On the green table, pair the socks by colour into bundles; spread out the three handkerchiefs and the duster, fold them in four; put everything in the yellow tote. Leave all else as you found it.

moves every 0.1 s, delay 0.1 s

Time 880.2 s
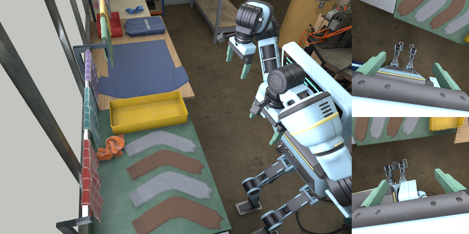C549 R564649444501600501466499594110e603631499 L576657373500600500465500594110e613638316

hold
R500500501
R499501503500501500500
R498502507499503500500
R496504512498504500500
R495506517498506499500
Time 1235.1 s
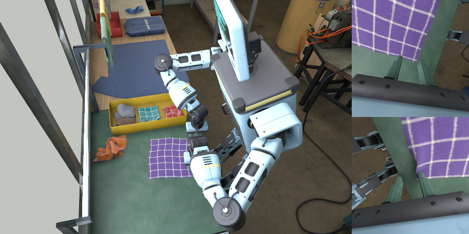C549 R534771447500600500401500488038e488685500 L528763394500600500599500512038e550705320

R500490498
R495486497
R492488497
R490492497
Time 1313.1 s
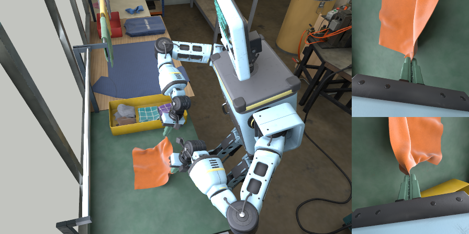C549 R493750437465593484411462474002e488670513 L503750384461592504591538516002e557694312

R518518504502502497500 L519518504499499496500
R519517504502502496500 L519517504499499496500
R519517504502501496500e499509493 L519516504499499495500
R519517504502501496500 L520516505499498494500
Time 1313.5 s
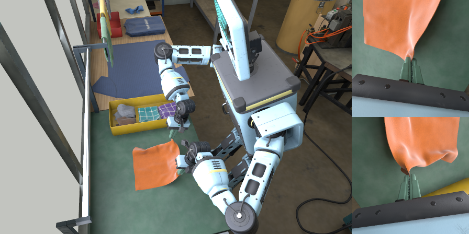C549 R501758439470595488409468475002e488676511 L511758386467594502593533517002e558698313

R519516504502501495500 L520516505499499495500
R519515504502501495500 L520516504499499495500e498506503
R518514504502500495500 L519515504499499495500
R516513504502500496500 L517512504499499495500
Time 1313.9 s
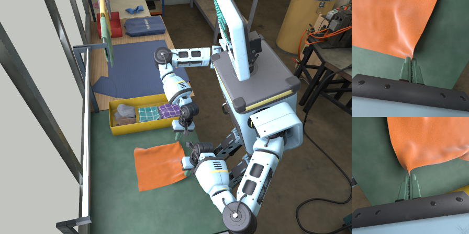C549 R509764441476597491407475475002e488681508 L520765388474597500595526519002e557702314

R512510503501501497500 L514509504500499496500
R509507502501501498500 L510507502
L505504501500500499500
hold
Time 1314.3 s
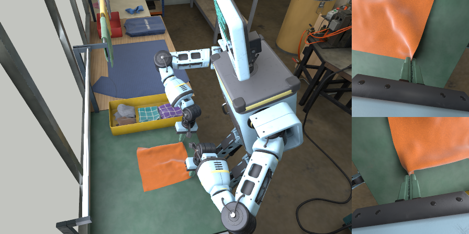C549 R514768442480598493405479475002e488685506 L525768389478598499596521520002e557705315

R500500500
hold
R500500500500500499510
R501501501500500498500 L500501500
R502501502501500496522 L501502500
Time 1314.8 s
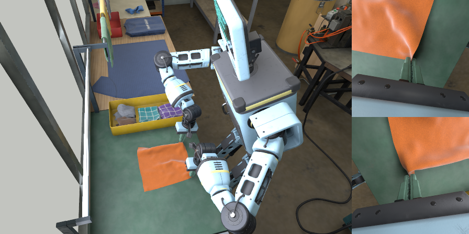C549 R514768442480598493405479475010e488685506 L525768389479598499596521520002e557705315

R503501503501501494500 L502503500
R503500503501501492511 L502503500
R503497503502500492500
R501493503503500493500 L501501500
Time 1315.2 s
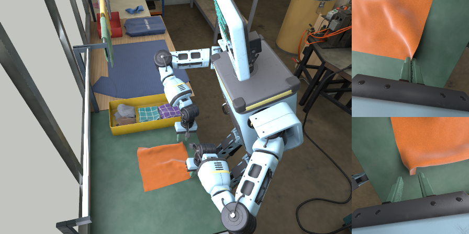C549 R515769443489599495404488476037e488685509 L526769389479598499596521520002e557706316

R501488502502500494500e500489503
R501485502502500495500
R500485502502500496500
R500489502501500497500
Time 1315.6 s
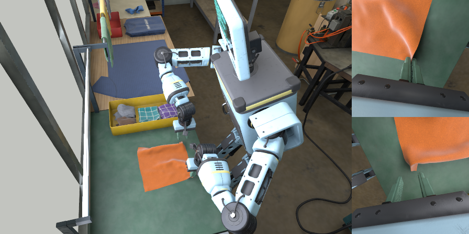C549 R516764444497600499403497476037e488681510 L526770389479598499596521520002e558705316

R500493500
hold
R500500500
hold
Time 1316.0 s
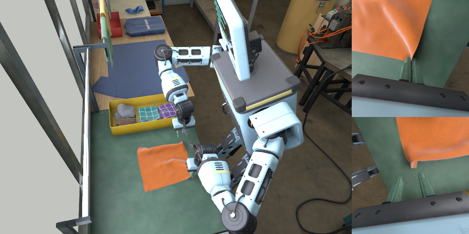C549 R516761444500600500403500475037e488679512 L526770389479598499596521520002e558705316

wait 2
R498502498
R496505496500500500497
R495508495
R494510494
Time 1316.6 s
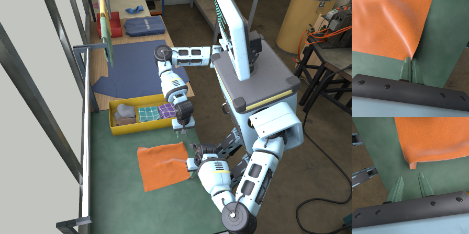C549 R515762444500600500403500475034e488680511 L526770389479598499596521520002e557705316

R495512495
R496514495
R497514496
R498513498500500500497
